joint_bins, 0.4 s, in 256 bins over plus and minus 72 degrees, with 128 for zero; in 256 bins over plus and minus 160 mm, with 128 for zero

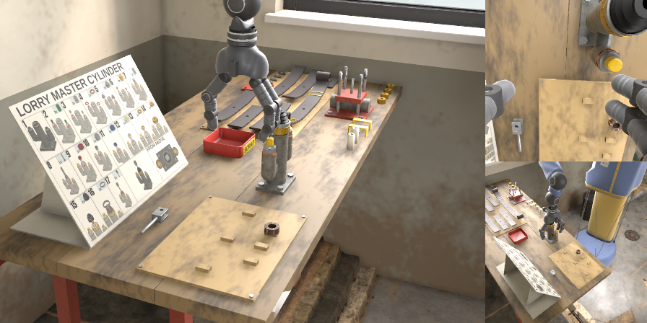R joints 115 23 -122 97 -67 20 2, 807 -104 164, -1 -2 -100, -93 36 0, 101, tips 0 -67 177, 15 58 178, -15 56 178. Torso joints 684. Base. Camera 775 1106 629, 2 -91 -41, -100 -3 2

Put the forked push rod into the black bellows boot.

124 118 126 112 130 132 122 117 128 137 128 128 116 128 128 116 128 129 128 128 128
